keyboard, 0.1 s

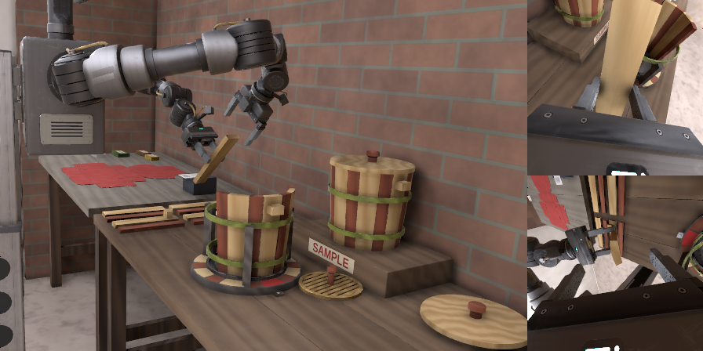R -66 161 1517, -47 77 44, 55 64 -53, 110. L -140 270 1585, 58 61 -54, -67 -2 -74, 48. Base. Camera 1311, 1 20 98, 100 -6 0

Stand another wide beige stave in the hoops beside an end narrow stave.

L> d1 r1 x9
